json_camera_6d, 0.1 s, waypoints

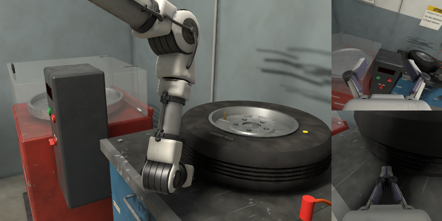R 65 174 851, 35 15 93, 92 12 -37, 0. L -650 -285 1064, 82 -12 56, 57 7 -82, 96. Camera 471, 0 -95 -32
{"right": {"position": [0.065, 0.174, 0.851], "rotation": [0.164, -0.982, 0.095, 0.922, 0.119, -0.367], "gripper": 0.000}, "left": {"position": [-0.650, -0.285, 1.064], "rotation": [-0.058, -0.990, -0.125, 0.569, 0.070, -0.820], "gripper": 0.096}}

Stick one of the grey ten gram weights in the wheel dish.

{"right": {"position": [0.066, 0.179, 0.857], "rotation": [0.163, -0.983, 0.088, 0.922, 0.120, -0.369], "gripper": 0.000}, "left": {"position": [-0.650, -0.285, 1.065], "rotation": [-0.058, -0.990, -0.127, 0.569, 0.071, -0.820], "gripper": 0.096}}
